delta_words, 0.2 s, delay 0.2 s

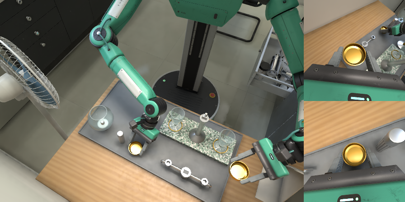R -68 893 338, -39 79 -48, -77 0 63, 58. L 276 702 190, -75 64 -18, -24 -1 97, 58. Base. Camera 925, 0 84 54, 100 0 0

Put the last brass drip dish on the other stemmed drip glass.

R right 8 up 31 away 4 ccw 7 close 6 L right 3 down 6 away 41 ccw 6 close 6 B500500500
